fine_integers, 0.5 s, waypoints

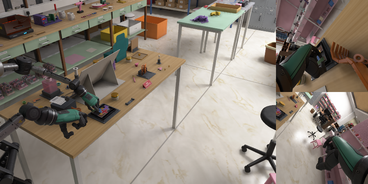R 498 -283 340, 33 -4 -94, 84 47 27, 24, tips 16 20 106, 17 74 108, 6 43 74, -10 40 66, -22 39 60. L 586 271 20, 21 15 -97, -67 74 -3, 5, tips 18 -32 106, 18 -60 108, 7 -44 65, -10 -42 57, -22 -41 52. Base. Camera 541 -1084 1004, 20 82 -53, 97 -24 0
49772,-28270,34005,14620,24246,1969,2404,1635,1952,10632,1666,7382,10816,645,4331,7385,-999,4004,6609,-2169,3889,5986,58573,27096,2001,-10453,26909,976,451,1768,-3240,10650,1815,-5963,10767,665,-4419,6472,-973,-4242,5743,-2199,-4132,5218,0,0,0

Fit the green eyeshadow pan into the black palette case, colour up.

49775,-28283,33996,14584,24363,1989,2447,1651,1815,10732,1664,7387,10811,647,4331,7395,-999,4003,6613,-2150,3891,5996,58588,27191,1327,-10482,26938,1089,0,1777,-3508,10498,1898,-5491,10551,665,-4448,6440,-1048,-4248,5729,-2142,-4169,5164,47,50,10
